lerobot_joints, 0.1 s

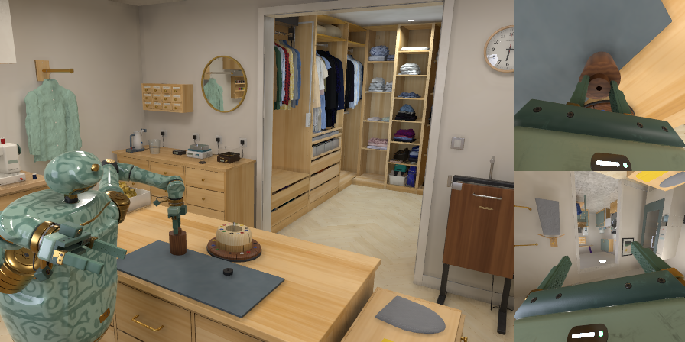R joints 53 141 -21 143 81 -21 58, 401 -354 1296, 96 6 -29, -12 97 -21, 110. L joints 75 129 -81 121 -108 88 152, 185 570 982, 0 0 -100, -11 99 0, 36. Torso joints 312. Base. Camera 829 -1056 1671, -16 96 -23, 99 17 1
{"right_j1.pos": 52.9, "right_j2.pos": 140.7, "right_j3.pos": -20.9, "right_j4.pos": 143.5, "right_j5.pos": 81.3, "right_j6.pos": -21.5, "right_j7.pos": 57.8, "right_grip.pos": 100, "left_j1.pos": 74.5, "left_j2.pos": 129.1, "left_j3.pos": -81.2, "left_j4.pos": 120.8, "left_j5.pos": -107.8, "left_j6.pos": 88.0, "left_j7.pos": 152.3, "left_grip.pos": 33, "t1.pos": 312.1, "forward.pos": 0.0, "left.pos": 0.0, "turn_left.pos": 0.0}

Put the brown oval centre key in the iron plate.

{"right_j1.pos": 52.9, "right_j2.pos": 140.6, "right_j3.pos": -21.0, "right_j4.pos": 143.5, "right_j5.pos": 81.2, "right_j6.pos": -21.5, "right_j7.pos": 57.8, "right_grip.pos": 100, "left_j1.pos": 65.9, "left_j2.pos": 130.1, "left_j3.pos": -78.1, "left_j4.pos": 121.0, "left_j5.pos": -102.0, "left_j6.pos": 80.6, "left_j7.pos": 154.3, "left_grip.pos": 23, "t1.pos": 312.5, "forward.pos": 0.0, "left.pos": 0.0, "turn_left.pos": 0.0}
